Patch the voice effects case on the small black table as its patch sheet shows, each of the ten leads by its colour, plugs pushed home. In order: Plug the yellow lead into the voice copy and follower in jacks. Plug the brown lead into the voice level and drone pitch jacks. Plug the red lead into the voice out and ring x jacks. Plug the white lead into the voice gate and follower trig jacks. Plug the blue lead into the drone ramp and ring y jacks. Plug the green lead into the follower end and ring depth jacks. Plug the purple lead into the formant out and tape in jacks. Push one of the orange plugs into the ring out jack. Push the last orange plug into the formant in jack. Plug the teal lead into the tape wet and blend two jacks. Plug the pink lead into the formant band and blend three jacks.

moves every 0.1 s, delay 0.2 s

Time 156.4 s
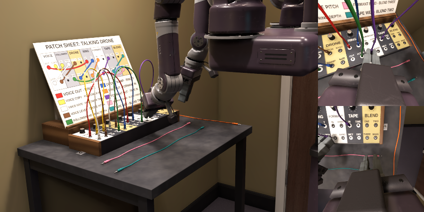C514 R521579588473595513544500590015e549456571 L486585570465561571590500544006e509482525

L501500500499500500500
L500500500499500500500
L499500500
L498500499
L498499497
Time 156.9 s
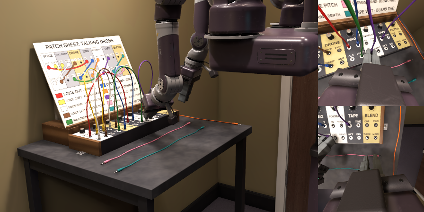C514 R521579588473595513544500590015e549456571 L486586571465561571590501544006e509482526

L499499496
L501499495
L502499496
L503500497
L503500499
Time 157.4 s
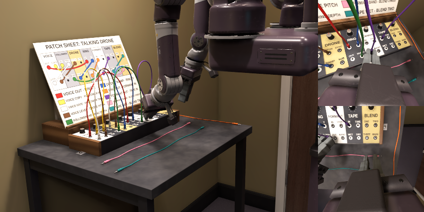C514 R521579589473595513544500590015e549456571 L486586570465561571590501544006e509482525

L502500501
L501501500
L500501498
L500502498
L500501498
